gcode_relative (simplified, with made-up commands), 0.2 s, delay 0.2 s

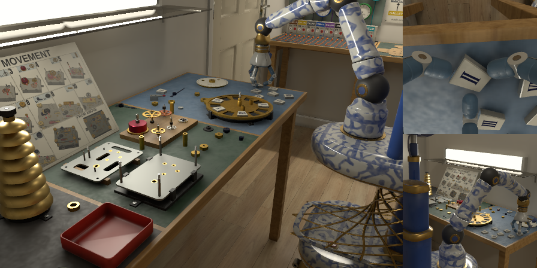R 520 -107 789, 0 0 -100, -83 56 0, 40, tips 0 -28 133, 24 14 133, -24 14 133. Base. Camera -20 1407 1269, 43 -80 -41, -87 -48 2

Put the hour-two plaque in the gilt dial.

G91 G1 X0.0 Y0.0 Z0.0 A0.0 B0.0 C0.0 S31.7
M100 (thumb) 0.0 5.9 0.0
M100 (index) -5.0 -3.1 0.1
M100 (middle) 4.8 -3.0 0.0
